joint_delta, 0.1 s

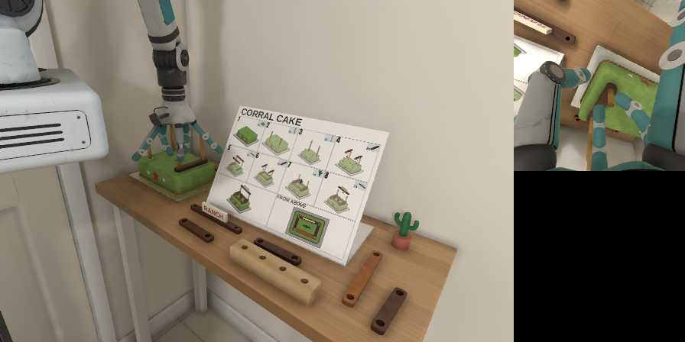R joints -43 36 119 0 24 -35, 388 302 964, 0 0 -100, 21 98 0, 46, tips 0 -32 147, 111 -36 131, 18 25 147, -18 25 146, -109 -36 133. Torso joints 841. Base. Camera 118 -485 1257, 52 76 -39, 83 -55 3

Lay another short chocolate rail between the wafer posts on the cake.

R522495536500471568501t500500500i502500498m500500500r500499500l496499496 B500500500
